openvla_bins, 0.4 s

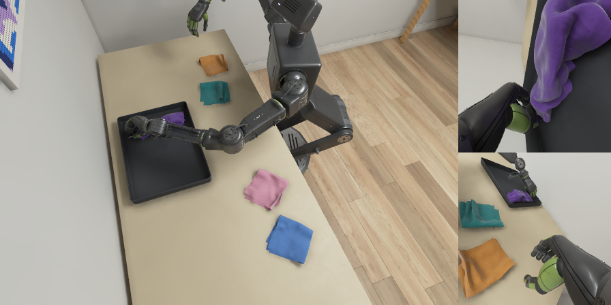R -145 -620 1419, 0 53 85, -68 62 -39, 41, tips 15 19 124, 21 75 125, 4 75 125, -12 76 122, -28 78 109. L -427 -84 1261, -65 52 55, 34 85 -41, 9, tips 14 -35 124, 21 -60 126, 4 -59 125, -13 -54 122, -28 -56 109. Base. Camera 1835, 0 -52 -85

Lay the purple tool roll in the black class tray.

128 128 128 128 128 128 110 128 128 128 128 128 128 128 128 128 128 128 128 128 128 128 128 128 128 128 128 128 52 128 133 128 128 124 129 128 125 128 128 122 128 128 123 128 128 128 128
